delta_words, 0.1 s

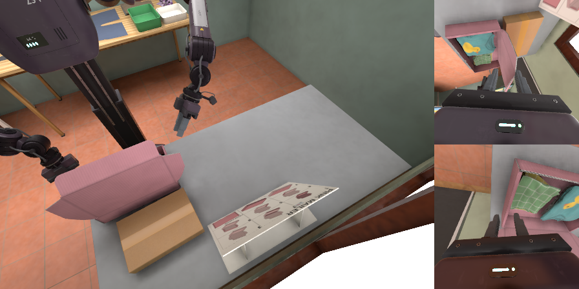R -605 745 328, 29 91 -31, 73 0 68, 31. L -165 564 451, -43 72 -54, 43 -37 -83, 37. Base. Camera 885, -4 83 56, 100 4 0

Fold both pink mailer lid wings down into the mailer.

R left 9 up 22 near 12 tipaway 1 ccw 7 tipright 1 L right 5 down 2 near 3 tipaway 2 tipleft 1 B500500500
